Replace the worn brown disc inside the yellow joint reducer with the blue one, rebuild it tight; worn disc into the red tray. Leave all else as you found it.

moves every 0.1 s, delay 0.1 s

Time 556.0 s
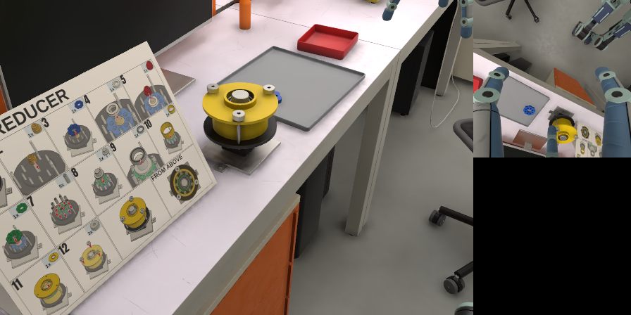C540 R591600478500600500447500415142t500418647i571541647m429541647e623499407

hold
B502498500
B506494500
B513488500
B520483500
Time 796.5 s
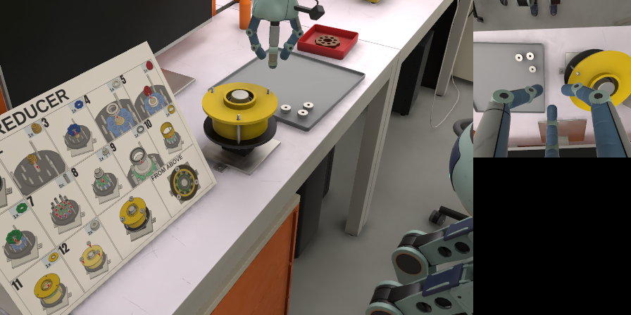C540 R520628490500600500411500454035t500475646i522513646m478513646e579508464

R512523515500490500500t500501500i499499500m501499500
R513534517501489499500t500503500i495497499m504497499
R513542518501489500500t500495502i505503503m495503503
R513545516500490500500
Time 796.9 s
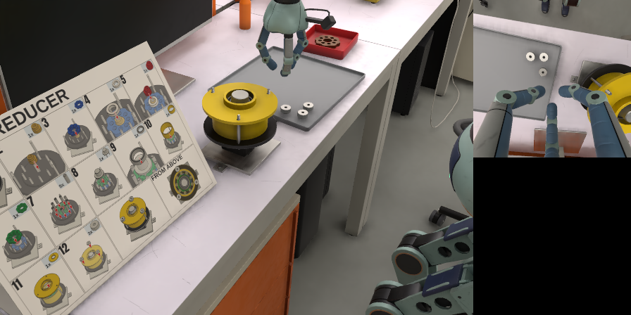C540 R525639497500600500421500439025t500479645i517510645m482510645e577511469

R510540512500493500500
R505532506501496500500
R502519502
R500508500
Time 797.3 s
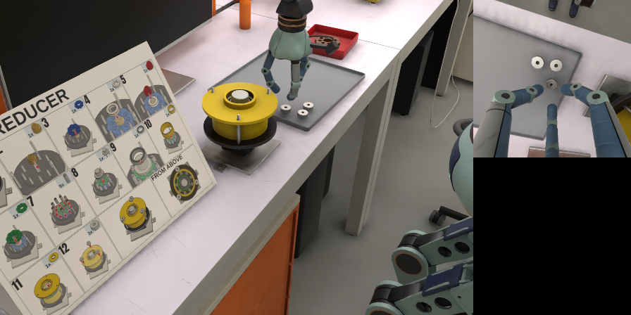C540 R529655501500600500426500432034t500475646i522512647m478513647e570520476

hold
hold
R499511501
R498522502
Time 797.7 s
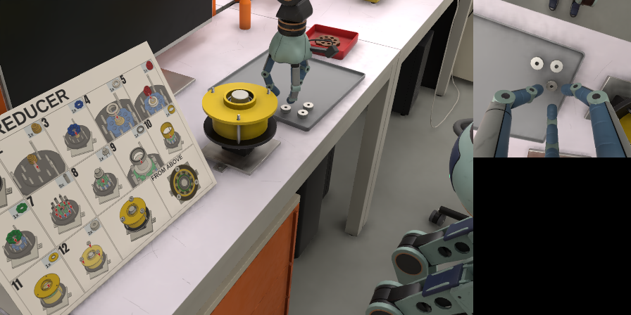C540 R528658502500600500426500432034t500475646i522513647m478513647e568522477

R499524501
R500519500
R500511500
hold
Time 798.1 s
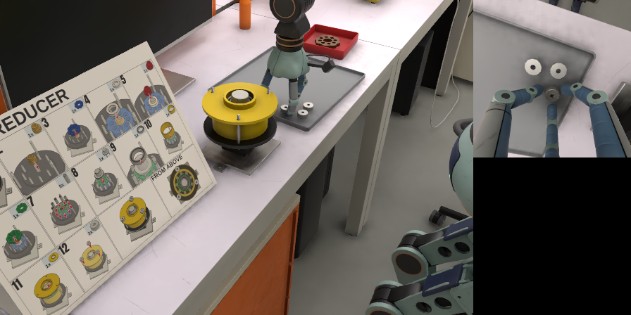C540 R528666502500600500426500432034t500475646i522513647m478513647e565527479

R500500500
hold
Rt500505500i495497500m505497500
hold
Rt500505500i495497500m505497500
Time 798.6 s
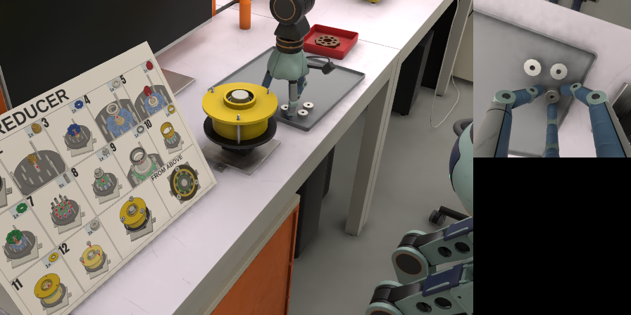C540 R528666502500600500426500432030t500477647i520512647m480512647e565528480

Rt500505500i495497499m505497499
Rt500505500i495497500m505497500
Rt500503500i497498500m505497500
Rt500503498i495497497m505497497
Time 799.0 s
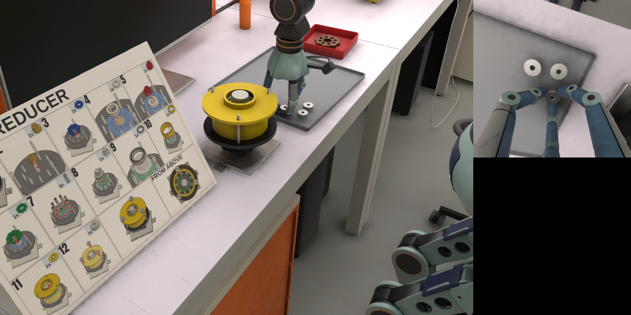C540 R528666502500600500426500432021t500482647i516509648m484509647e565528480

Rt500507496i489494494m510494494
Rt500511494i485492491m514492491
hold
Rm513493493
Ri487493493
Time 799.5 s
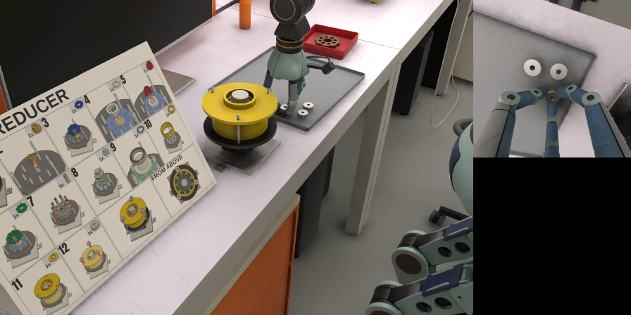C540 R528666502500600500426500432019t500483646i515508646m485508646e565528480

hold
R500498500
R500486499500498500500
R499472498500495500500
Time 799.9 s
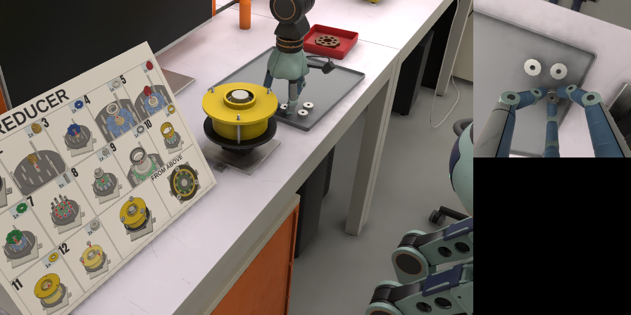C540 R528665502500600500427500432018t500483646i515508646m485509646e565527480

R496461491500483500500
R493454484500469500500
R490449478500456500500
R489447475499448499500
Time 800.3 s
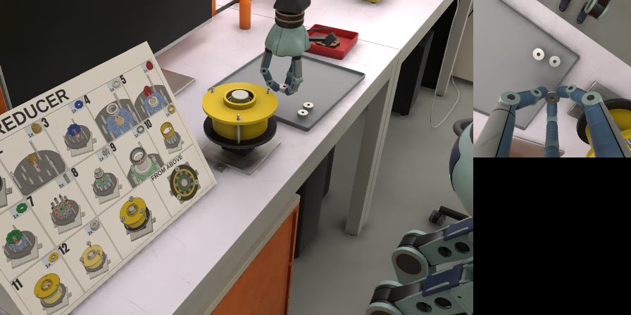C540 R526647497499600501453500412018t500483646i515508646m485509646e571517473

R489453475499448499500
R489461476500451499500
R488471474500449499500
R487480473500445499500
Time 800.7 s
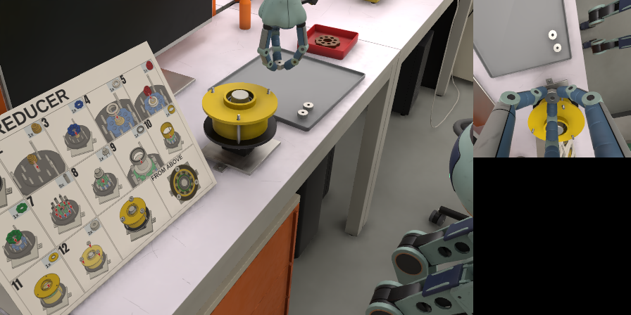C540 R521628486500600501528501404018t500483646i515508646m485509646e580507463

R488489474499446500500
R490496477499454500500
R493507486499470500500
R496516493500486500500
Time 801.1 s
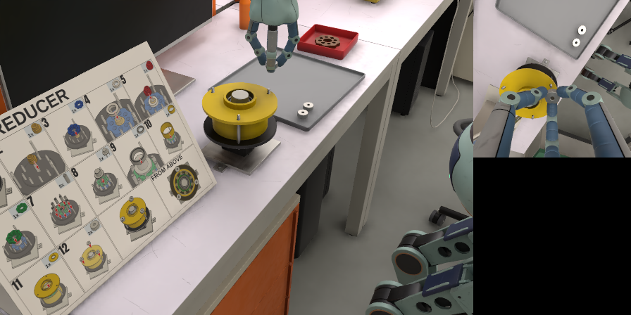C540 R517624475500600500585500448018t500483646i515508646m485509646e581505458

R499513498500496500500
R500505500
hold
hold
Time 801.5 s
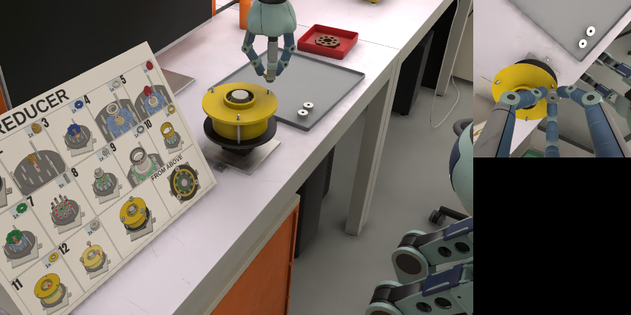C540 R516629475500600500589500454018t500483646i515508646m485509646e578507459

R500501499
R500503499
R500511499
R500517499
R500515500
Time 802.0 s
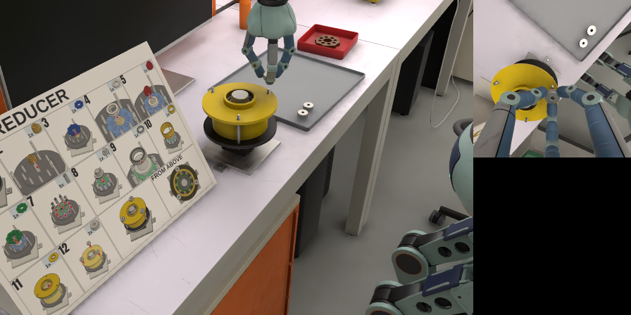C540 R516631474500600500589500454018t500483646i515508646m485509646e577508459

R500508500
R500504500
hold
hold
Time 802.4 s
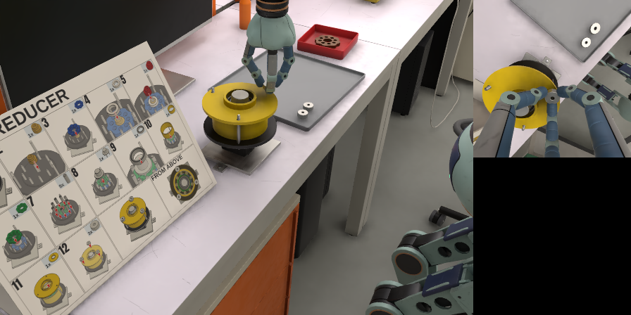C540 R516635474500600500589500454018t500483646i515508646m485509646e575510460

hold
R500501500
R500503501
R500503501
hold
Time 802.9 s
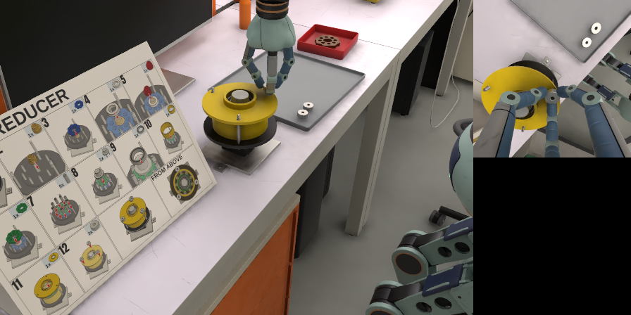C540 R516636474500600500589500454019t500483646i515508646m485509646e574510460

Rt500509496i487494493m514492492
hold
R500500500500501500500
R500500500500511500500
R500500501500524500500
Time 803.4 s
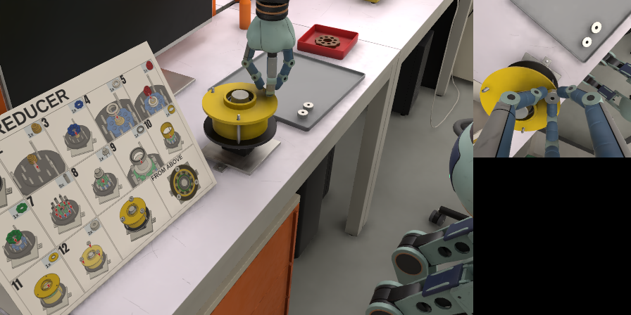C540 R516636474500600500587500452018t500483646i515509646m485509646e574510460

R500500501500539500500
R500500501500549500500
R501500500500554500500
R501500500500555500500
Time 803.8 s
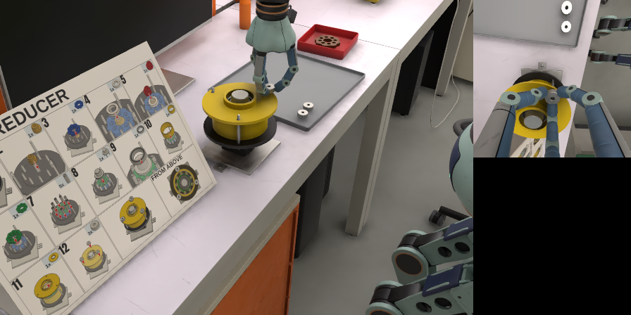C540 R516636474500600500543500410018t500483646i515509646m485509646e574510460

R501500500500555500500
R500500500500555500500
R500500500500555500500
R500500500500555500500
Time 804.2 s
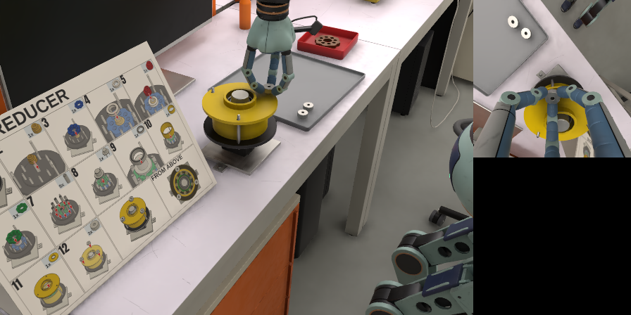C540 R516636474500600500463500407018t500483646i515508646m485509646e574510460

R500500499500555500500
R500500499500555500500
R500500500500556500500
R500500500500555500500
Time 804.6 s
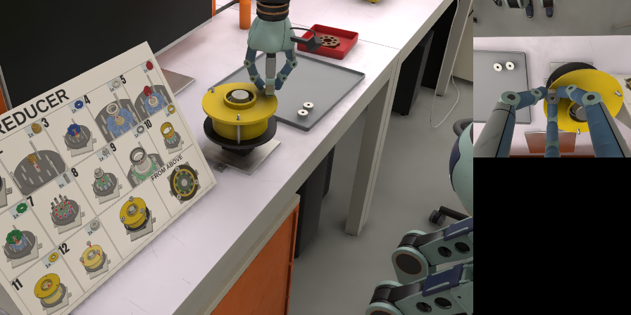C540 R516636474500600500407500464018t500483646i515508646m485509646e574510460

R500500500500555501500
R499500500500555501500i485495493m513491492
R499500500500555500500
R499500500500555500500
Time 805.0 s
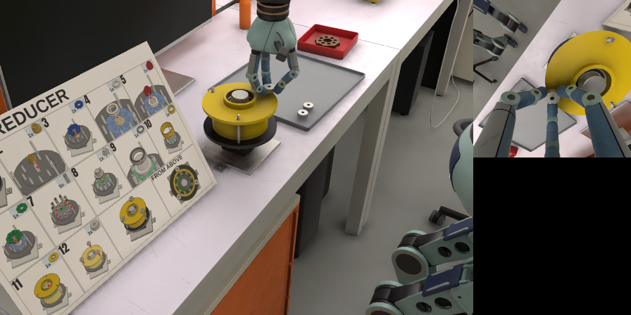C540 R516636474500600500410500544018t500483646i515508646m485509646e574510460

R499500500500555500500
R500500500500555500500
R500500501500555501500
R500500501500555501500
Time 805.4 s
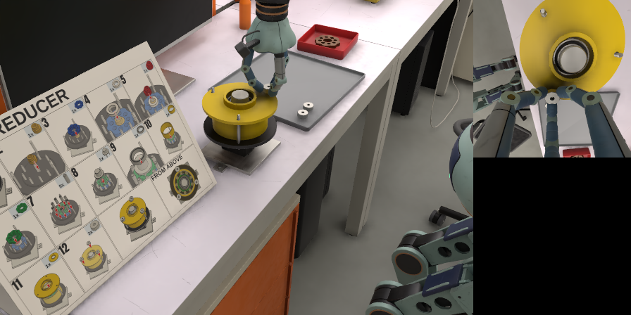C540 R516636474500600500472500596018t500483646i515508646m485509646e574510460

R500500501500555500500
R500500501500555500500
R500500500500555500500
R500500500500556500500
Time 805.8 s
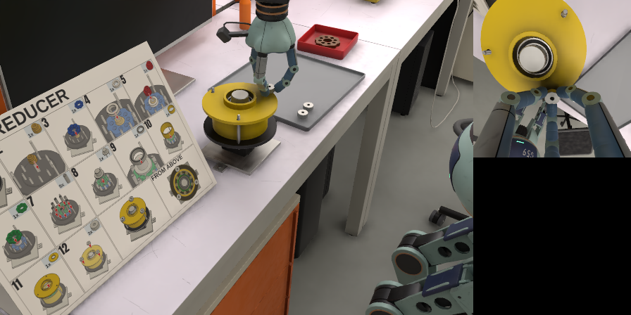C540 R516637474500600500551500586018t500483646i515508646m485509646e574510460

R500500500500555500500
R500500500500553500500
R500500500500544500500
R500500500500532500500
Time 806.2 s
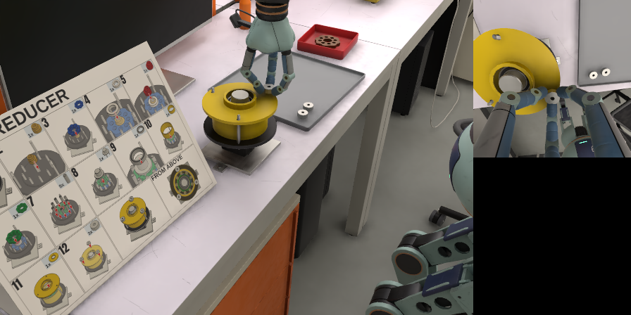C540 R516637474500600500597500523018t500483646i515508646m485509646e574510460

R500500500501517500500
hold
R500499500500501500500
hold
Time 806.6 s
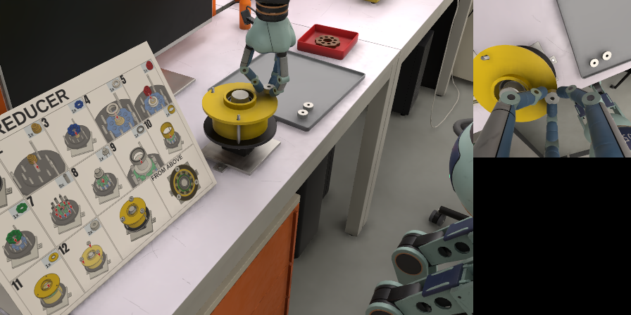C540 R516637474500600500600500501018t500483646i515509646m485509646e574510460

hold
R500500500500497500500t500507497i489496495m510493495
R500500500500492500500t500502499i496499499m504498499
R500499500500483500500t500499500i501500500m499501500
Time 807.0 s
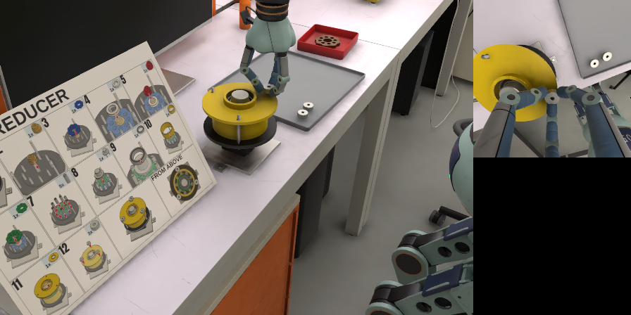C540 R516637474500600500600500505019t500483646i515509646m484508646e574510460

R500499500500471500500t500497500i503501500m498502500
R501500500500457500500
R501499500500448500500
R500499500500443500500
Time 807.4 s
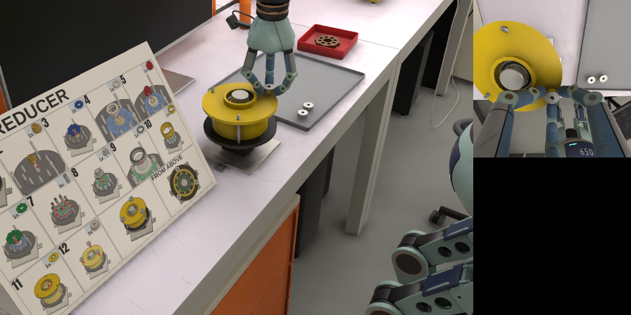C540 R516636474500600500585500553024t500480646i517510646m482510646e574510460

R500500500500442500500t500499500i502501500
R500501500500441500500m499500500
R500500500500441499500m499501500
R500500500500441499500t500499500
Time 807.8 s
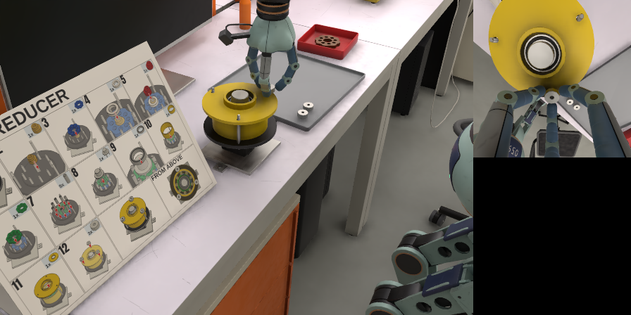C540 R516636474500600500514500599026t500479646i519511646m482510646e574510460

R500500500500442500500
R500500500500442500500
R500500500500442500500
R500500500500442500500
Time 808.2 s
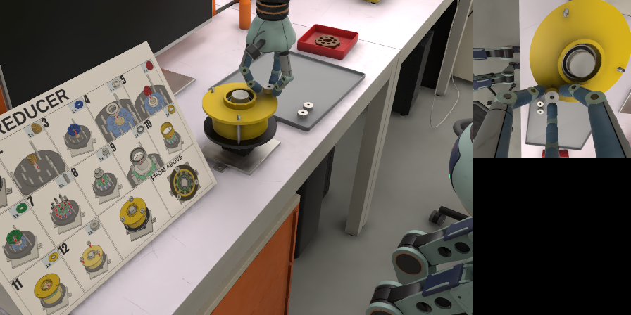C540 R516636474500600500426500567028t500478646i519511646m481511646e574510460

R500500500500441500500
R500500500500442500500
R500500500500442499500
R500500500500442499500
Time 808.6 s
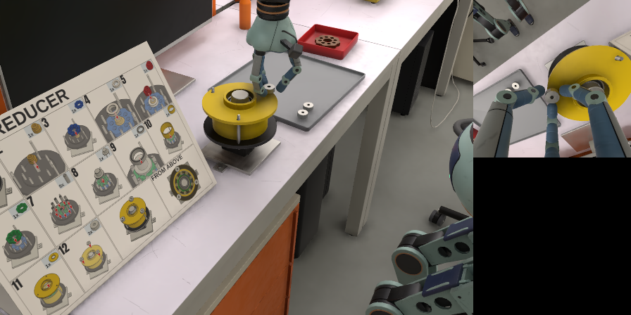C540 R516636474500600500400500496028t500478646i519511646m481511646e574510460

R500500500500442500500
R500500500500442500500
R500500500500442500500
R500500500500442500500
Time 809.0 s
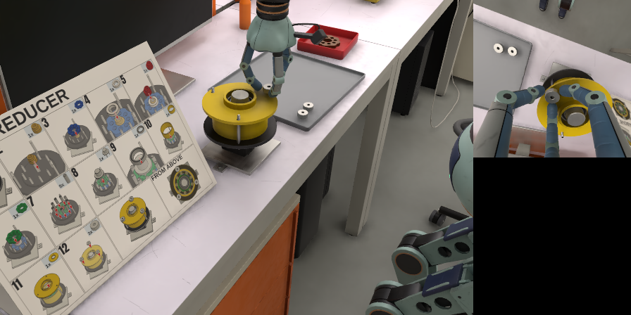C540 R516636474500600500439500421028t500478646i519511646m481511646e574510460

R500500500500441500500
R500500500500442500500
R500500500501442500500
R500500500501442500500
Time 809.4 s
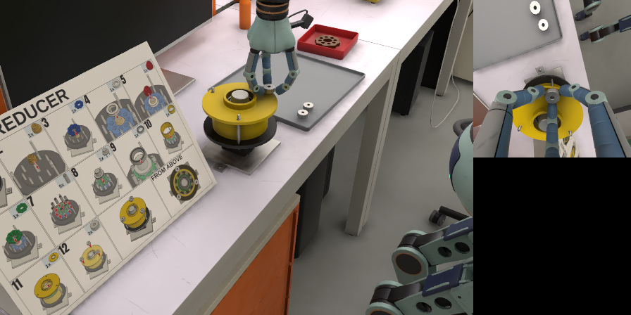C540 R516636474500600500522500402028t500478646i519511646m481511646e574510460

R500500500500444500500
R500500500500454500500
R500500500500467500500
R500500500500483500500
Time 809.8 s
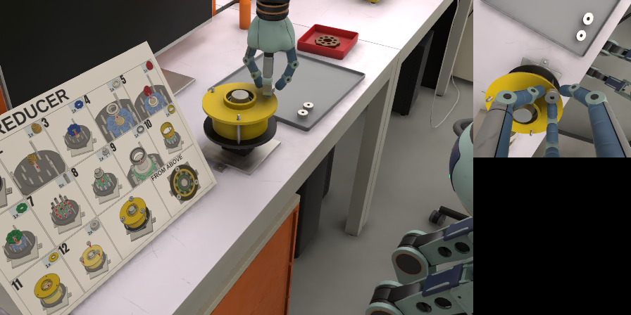C540 R516636474500600500582500443028t500478646i519511646m481511646e574510460

R500500500500495500500
hold
hold
Rt500504500i496498500m504498500
R500500500500501500500
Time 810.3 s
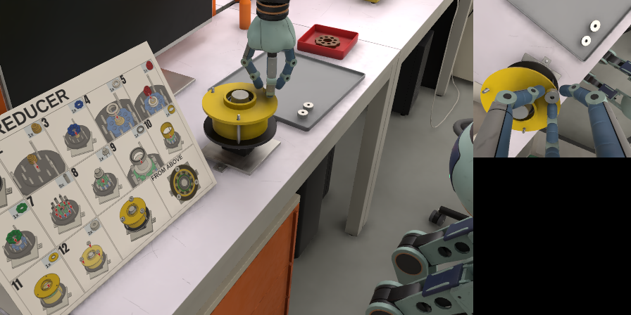C540 R516636474500600500587500451028t500478646i519511646m481511646e574510460

R500500500500505500500i496498500m504498500
R500500500500510500500t500499500i496497500m499500500
R500500500500519500500t500501500i499499500m501499500
R500500500500529500500t500505498i493496497m507495497
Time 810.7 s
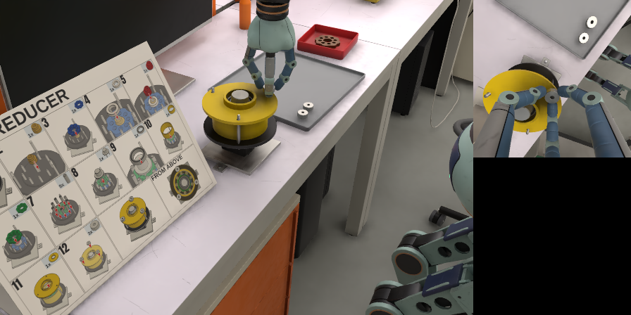C540 R516636474500600500581500442022t500480646i516509647m483510647e574510460

R500500500500542500500t500510496i488494493m513493494
R500500500500552500500t500510496i486494493m513492493
R500500500500557500500t500510496i485494492m514491492
R499500500500559500500t500511495i483494491m515490491
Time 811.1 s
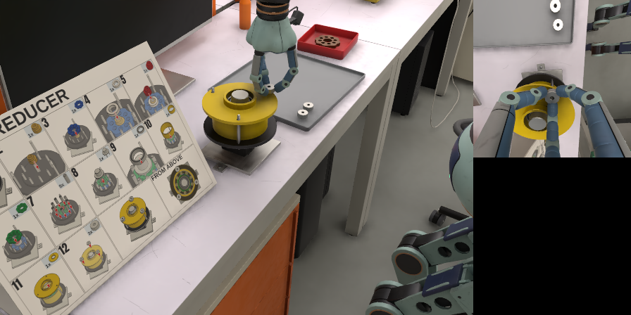C540 R516636474500600500528500404018t500483646i516507646m485510646e574510460

R499500500500558500500
R500499500500558501500
R500499500500559501500
R499500500500559500500
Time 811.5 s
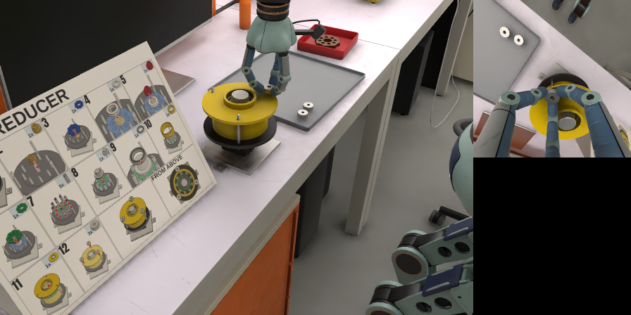C540 R516636474500600500444500417018t500483646i515507646m485510646e574510460

R499500500500558500500
R499499501500557500500
R500499501500558500500
R500500501500558501500
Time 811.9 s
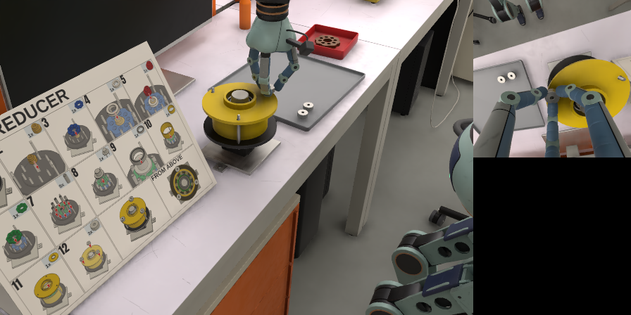C540 R516636474500600500401500489018t500483646i516506646m486510646e574510460

R500500501500558501500i483496491m514489491
R500499501500559500500
R500499501500558500500
R500500501500559501500
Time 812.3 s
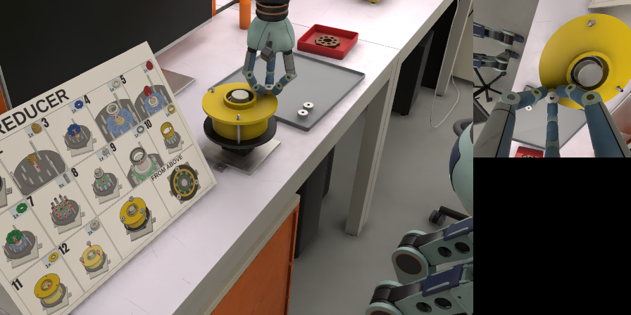C540 R516636474500600500436500576018t500483646i515507646m485509646e574510460

R500499501500558501500
R501499501500558500500
R501500501500558500500
R501499500500559500500
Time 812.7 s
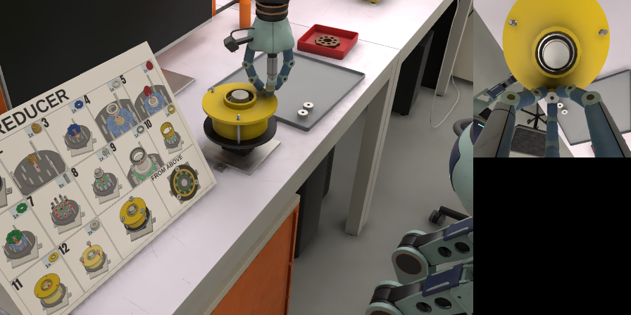C540 R516637474500600500518500598018t500483646i515507646m485509646e574510460

R501499500500558500500
R501500500500558500500
R501499500500558500500
R501499500500556500500
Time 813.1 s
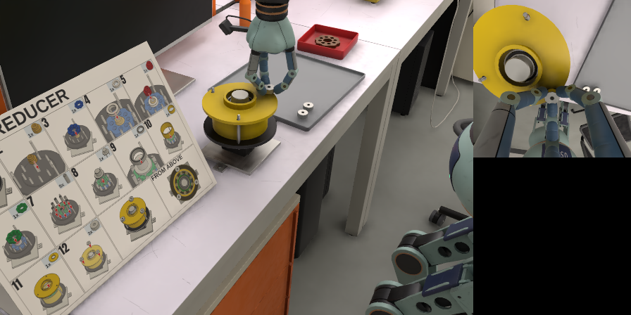C540 R516637474500600500581500559018t500483646i515507646m485509646e574510460

R500500500500545500500i483496492m515490491
R500499500501532500500
R500499500501517500500
R500499499500506500500t500507497i489499495m511493494
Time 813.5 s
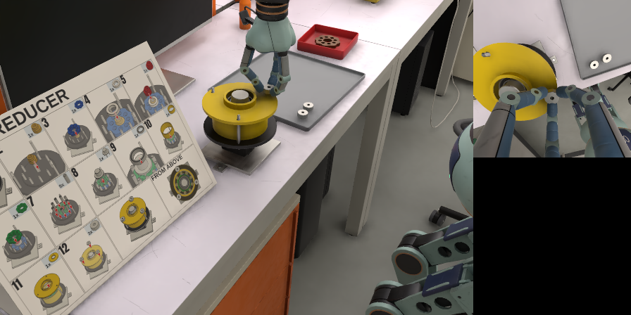C540 R516636474500600500600500503018t500483646i515508646m485509646e574510460

hold
Ri487498495m512492494
R501500500500499500500t500506497i490498496m510494495
R501500500500497500500t500502499i496499499m503498499
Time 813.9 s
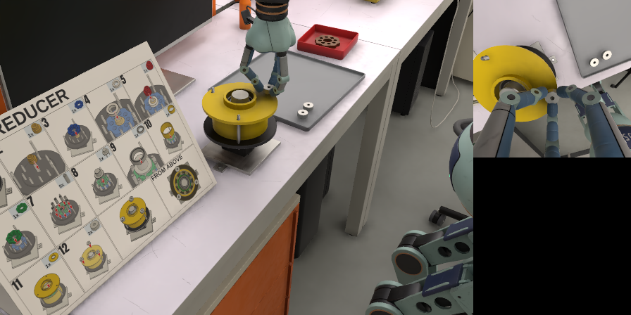C540 R516636474500600500600500501019t500483646i515508646m485509646e574510460

R500499500500492500500t500499500i501500500m499500500
R500499499500482500500t500497500i503502500m497502500
R500500499500471500500
R500500500500458500500
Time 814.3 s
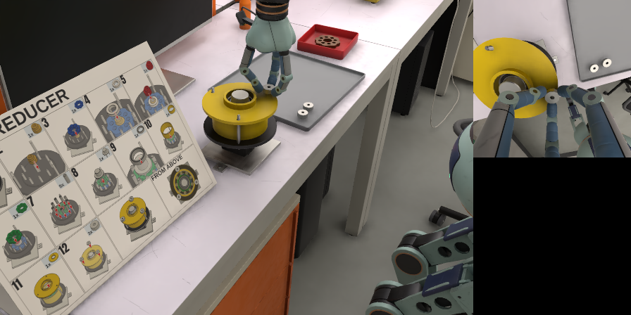C540 R516636474500600500598500520023t500480646i517509646m483510646e574510460

R500500500500447500500i501501500
R500500500500443500500t500499500i501501500
R500500500500441500500i501501500m499500500
R500500501500441500500t500498501i501501500
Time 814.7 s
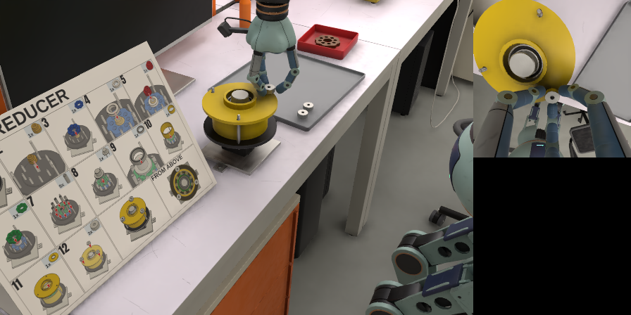C540 R516636474500600500555500583026t500479646i518510646m482511646e574510460

R500500501500441500500
R500500500500442500500
R500500500500442500500
R500500500500442500500
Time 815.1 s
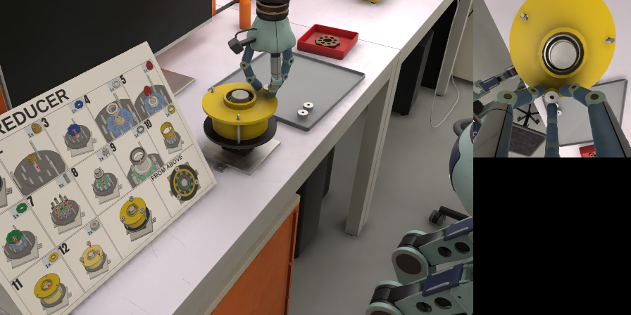C540 R516636474500600500471500596028t500478647i519511646m481511646e574510460

R500500500500441500500
R500500500500442499500
R500500500500442499500
R500500500500442500500
